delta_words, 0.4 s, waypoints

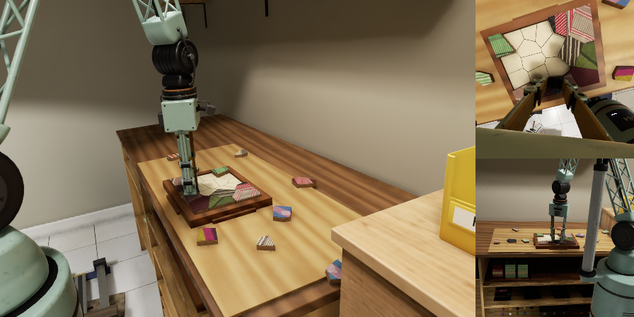R -158 366 855, 0 100 0, 3 0 -100, 42. Base. Camera 1230, -2 33 94, 100 7 0

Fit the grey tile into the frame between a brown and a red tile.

R right 0 open 15 B500500500
